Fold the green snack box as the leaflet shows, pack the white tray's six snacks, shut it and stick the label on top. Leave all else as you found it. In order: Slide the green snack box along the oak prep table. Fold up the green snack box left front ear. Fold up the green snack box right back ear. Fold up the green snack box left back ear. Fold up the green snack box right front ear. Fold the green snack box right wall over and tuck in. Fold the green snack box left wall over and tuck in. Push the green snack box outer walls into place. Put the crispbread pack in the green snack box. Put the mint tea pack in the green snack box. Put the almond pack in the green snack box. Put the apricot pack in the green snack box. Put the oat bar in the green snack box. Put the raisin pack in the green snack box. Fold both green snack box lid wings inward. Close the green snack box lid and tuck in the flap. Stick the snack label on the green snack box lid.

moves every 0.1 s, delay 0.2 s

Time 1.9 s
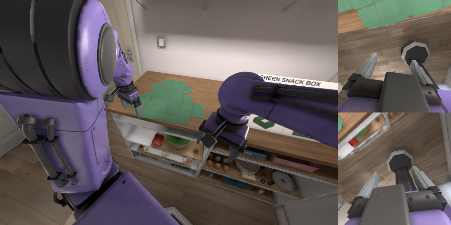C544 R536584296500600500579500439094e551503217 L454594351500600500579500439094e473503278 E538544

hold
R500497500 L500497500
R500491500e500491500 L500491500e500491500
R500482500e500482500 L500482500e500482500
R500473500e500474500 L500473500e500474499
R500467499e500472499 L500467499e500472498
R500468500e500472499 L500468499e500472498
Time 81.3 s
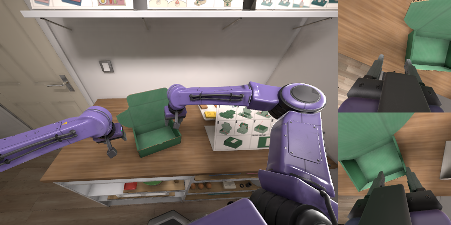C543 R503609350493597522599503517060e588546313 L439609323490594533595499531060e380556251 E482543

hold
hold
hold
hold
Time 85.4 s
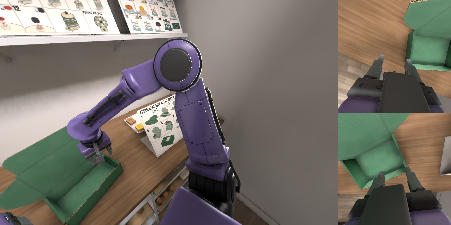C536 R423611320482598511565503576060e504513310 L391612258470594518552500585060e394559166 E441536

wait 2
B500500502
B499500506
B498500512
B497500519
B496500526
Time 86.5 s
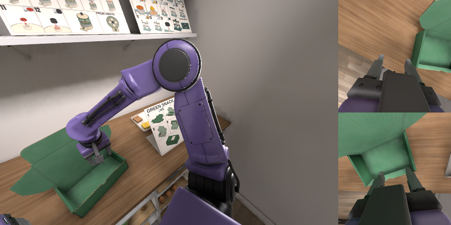C536 R423611320482598511565503576060e504513310 L391612258470594518552500585060e394559165 E441536

R500499499 L500500499500499500500 B492500554
B491499559
B490499564
R500500499 B489499569
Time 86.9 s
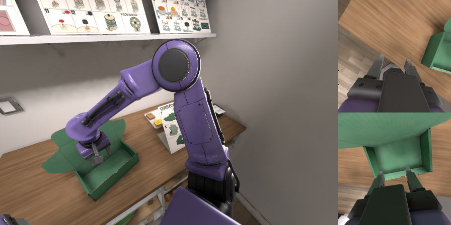C536 R423611319482598511565503576060e505513311 L391612258470594518552500586060e392559168 E441536

B488499573
L500499499 B488499577
B487499581
B487499585
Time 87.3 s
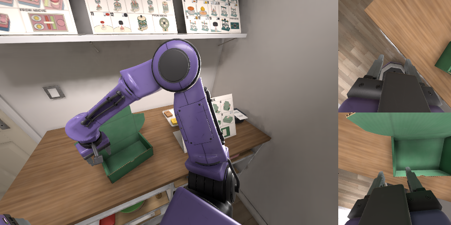C536 R423611319482598511565503576060e506513311 L391612258470594518551500586060e392559169 E441536

B486499587
R500499499 L501500499 B486499590
B485499592
B485499594
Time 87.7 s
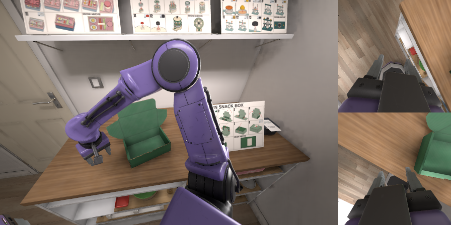C536 R423611319482598511565503576060e506513311 L391612258470594518551500586060e392559169 E441536

B485499594
B485499595
B485499596
B485499596
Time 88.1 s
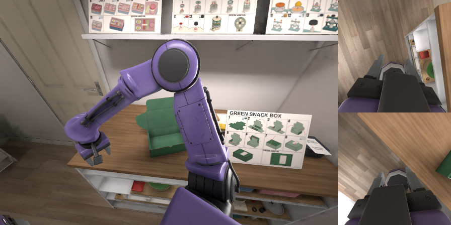C536 R423611319482598511565503576060e506513311 L391612258470594518551500586060e392559169 E441536

B485499595
B485499594
B485499593
B486499591
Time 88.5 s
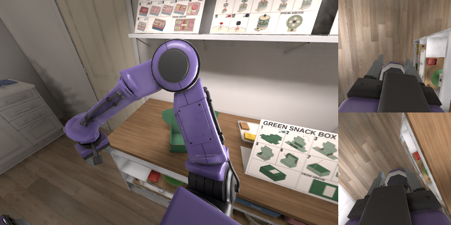C536 R423611319482598511565503576060e506513311 L391612258470594518551500586060e392559169 E441536

B486499588
B486499585
B487499582
B488499580
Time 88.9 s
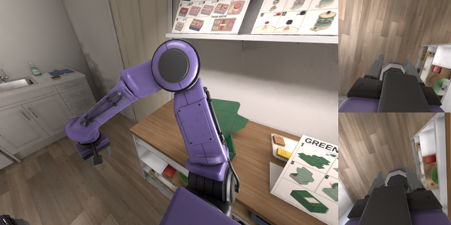C536 R423611319482598511565503576060e506513311 L391612258470594518551500586060e392559169 E441536

B488499575
R500500501 B488499570
R501500501 B489499566
B490499562
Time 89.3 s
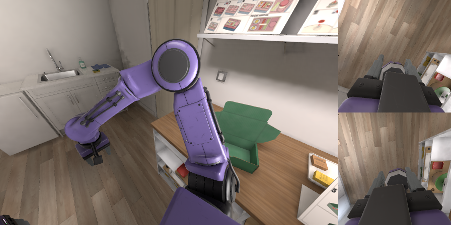C536 R423611319482598511565503576060e506513311 L391612258470594518551500586060e392559168 E441536

B491499556
L500500501 B492499550
B493499544
R501500501 B494499539
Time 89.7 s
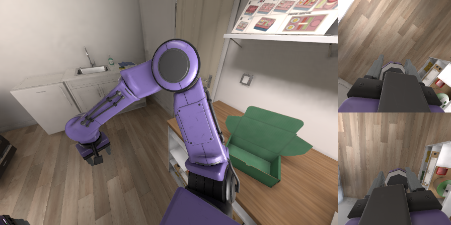C536 R423611319482598511565503576060e505513311 L391612258470594518551500586060e393559168 E441536

B495499533
L500500501 B495499527
B496500520
L501500501 B497500514
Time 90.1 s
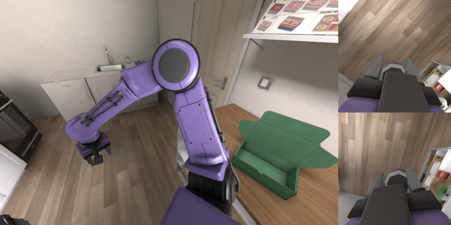C536 R423611319482598511565503576060e505513310 L391612258470594518551500586060e393559167 E441536

R501500501 L501500502500501500500 B499500508
hold
L500500501
hold
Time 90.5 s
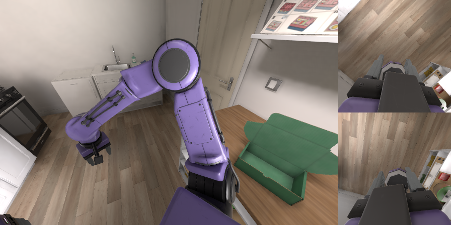C536 R423611319482598511565503576060e504513310 L391612258470594518552500586060e394559166 E441536

hold
hold
hold
B497500494
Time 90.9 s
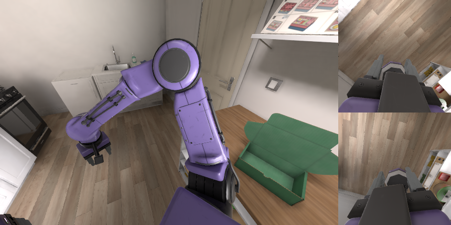C536 R423611320482598511565503576060e504512310 L391612258471594518552500585060e394559166 E441536

B492500484
B487500472
R503499500 L503499501 B482501462
R503499501 B477501453
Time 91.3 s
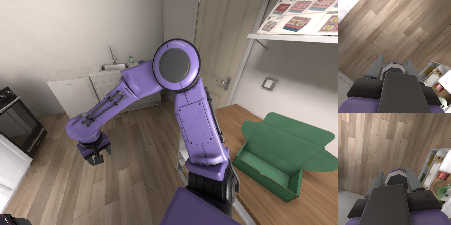C536 R424611320482598511565503576060e504512310 L392612258471594518552500585060e395559165 E441536

B473501445
R502499500 L501499500 B470502438
B466502430
R502499500 B463502425
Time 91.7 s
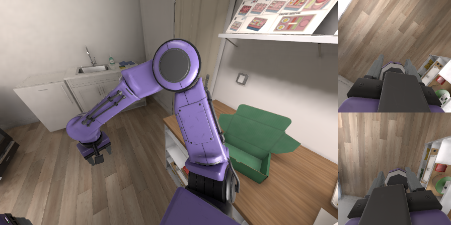C536 R423611320482598511565503576060e501512311 L391612258471594518552500585060e394559164 E441536

L502499500 B462503421
B461503416
B459503416
B459503417
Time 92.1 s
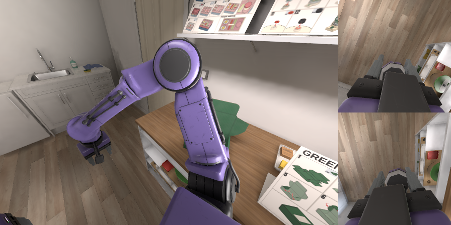C536 R424611320482598511565503576060e500512311 L391612259471594518552500585060e394559163 E441536

B460503416
B461503419
B463503423
B465503429
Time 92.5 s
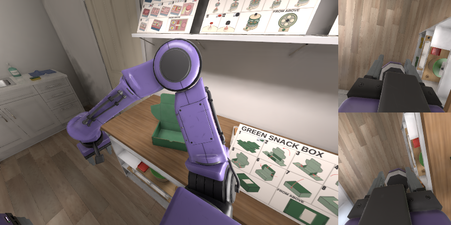C536 R424611320482598511565504576060e500512311 L391612259470594518552500585060e393559164 E441536

B468502435
B472502444
R499500499 B476502451
B481501460
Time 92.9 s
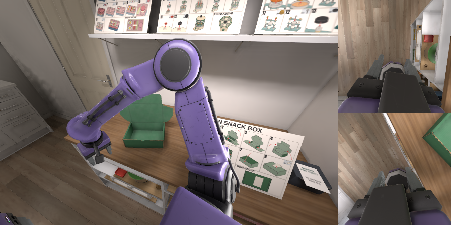C536 R424611320482598511565504576060e501512311 L391612259470594518552500585060e393559164 E441536

R498501500 B485501470
L498501499 B490501480
R498500499 B495501489
R498500499 L498500498
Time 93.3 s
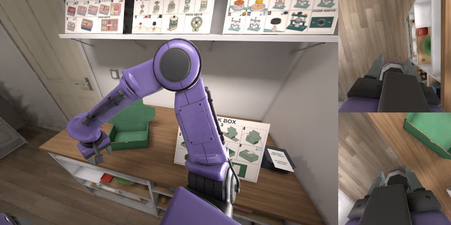C536 R423611320482598511565504576060e503512311 L391612259470594518552500585060e393559165 E441536

hold
hold
hold
hold
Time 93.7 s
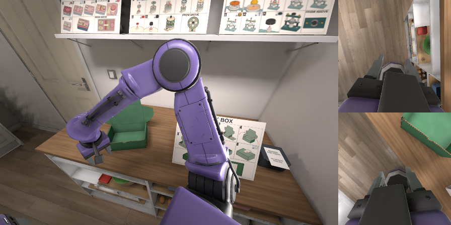C536 R423611320482598511565503576060e505512310 L391612258471594518552500585060e394559166 E441536

L501500500
hold
hold
R515499518500498499500 L500500500 B500500500
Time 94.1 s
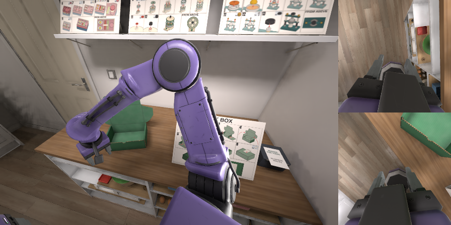C536 R423611320482598511565503576060e504512310 L391612258470594518552500585060e394559166 E441536

R530498537499497498500
R542497553499495498500
R547497558499495498500e545509533
R547498558499495497500e546512531
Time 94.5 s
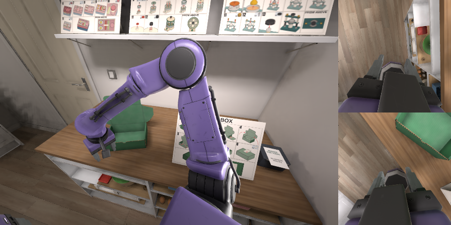C536 R429610327483598511564503577060e508513313 L391612258471594518552500585060e394559166 E441536

R547498557499495497500
R546497557499495496500
R547497558499494496500
R548498558499494496500e524504505
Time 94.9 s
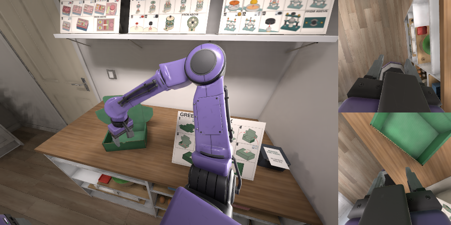C536 R445609347485599508559503581060e526517325 L391612258471594518552500585060e394559165 E441536

R548498559499495497500e505491489
R547497559500495497500e495487484
R546495559500495497500e497494492
R546495559500495497500e505505505
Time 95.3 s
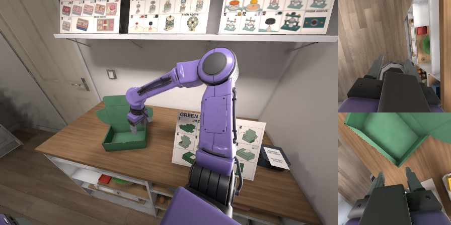C536 R458609364488599505554503584060e532518326 L391612258470594518552500585060e393559165 E441536

R548496559500495497500
R551499557500495497500
R551500551500495496500e509512514
R537500535500496497500e504508508
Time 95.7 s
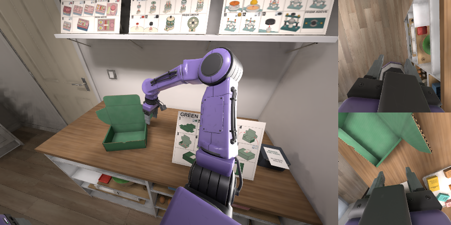C536 R474608383490599504549501587060e533518326 L391612258471594518552500585060e394559166 E441536

R520500518e499503503
hold
hold
hold
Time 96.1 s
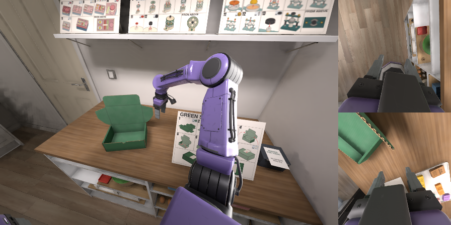C536 R485608394492600503545501589060e536522330 L391612258471594518552500585060e394559165 E441536

hold
R523503507500498499500e501498498
R545508512499496498500e501495495
R564513513499495498500e499492492
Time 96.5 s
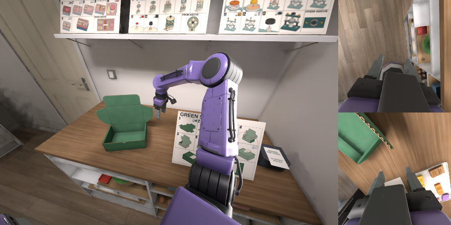C536 R485608394493600504545500589060e535522330 L391612258471594518552500585060e394559165 E441536

R570517508499495497514e498492491
R571521505499495497500e500495494
R570525503499495497500e502500499
R568530503499495497500e500504505
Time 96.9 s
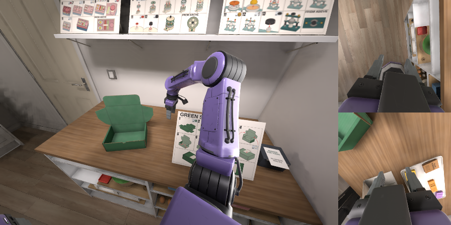C536 R504613398495600502540500592073e535520328 L391612258471594518552500585060e394559165 E441536

R566535503499494497500e496508510
R565538504499494497500e493512515
R560537504499495497500e493516518
R544527503500497497500e494513514
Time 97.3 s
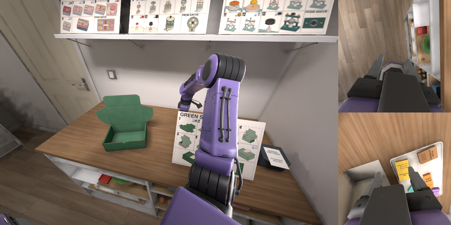C536 R529624399498600500534501594074e535522330 L391612258471594518552500585060e394559165 E441536

hold
hold
hold
R500500499
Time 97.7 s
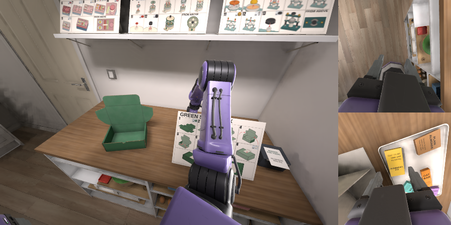C536 R540631400500600500531500595074e534525333 L391612258470594518552500585060e394559165 E441536

hold
R499513501500499500500e495506507
R498534504e492518518
R497547504e493526523
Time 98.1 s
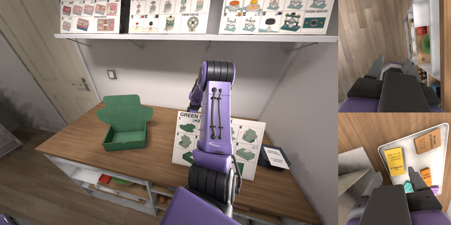C536 R540631400500600500531500595074e534525334 L391612258471594518552500585060e394559165 E441536

R499545504500499500500e497526521
R500532502
hold
hold
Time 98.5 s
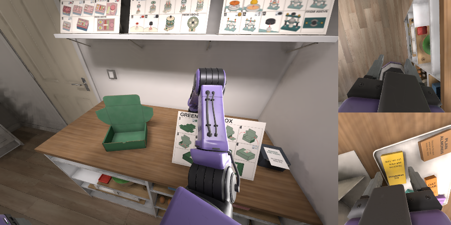C536 R540644401500600500530500595074e532531339 L391612258471594518552500585060e394559165 E441536

hold
R499500500
hold
R500500500500500500478
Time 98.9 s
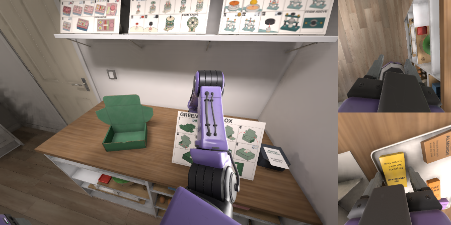C536 R540647402500600500529500596074e532534341 L391612258471594518552500585060e394559166 E441536

hold
hold
hold
R499487500
